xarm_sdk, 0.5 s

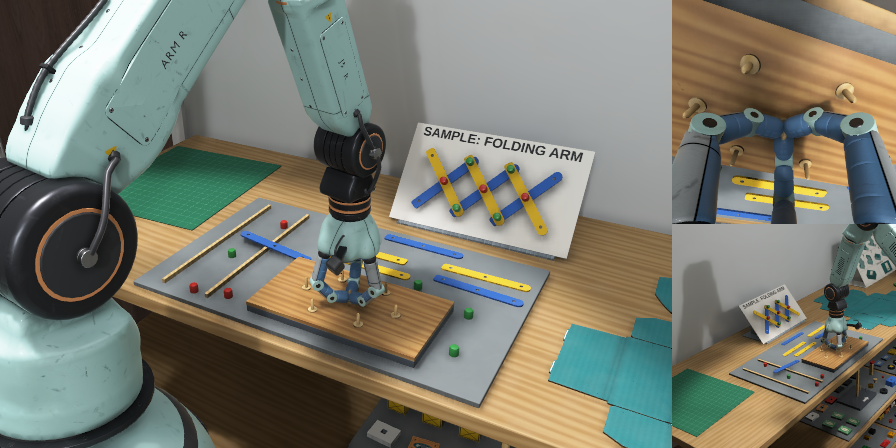R 408 -68 32, -1 0 -100, 25 97 0, 1, tips 0 -9 132, 8 4 132, -7 4 132. Base. Camera -335 -472 618, 76 44 -47, 49 -87 -1
arm.set_servo_cartesian([407.5, -68.1, 31.9, 179.9, -0.4, 165.7])
arm.set_gripper_position(7)
arm.move_thumb(0.0, -9.2, 131.8)
arm.move_index(7.9, 3.8, 131.9)
arm.move_middle(-6.8, 3.7, 132.1)
base.move(0.0, 0.0, 0.0)

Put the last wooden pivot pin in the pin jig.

arm.set_servo_cartesian([407.5, -68.1, 32.9, 179.9, -0.4, 165.7])
arm.set_gripper_position(84)
arm.move_thumb(0.0, -17.5, 132.0)
arm.move_index(15.0, 8.1, 132.4)
arm.move_middle(-14.7, 8.2, 132.6)
base.move(-0.1, -0.1, 0.0)
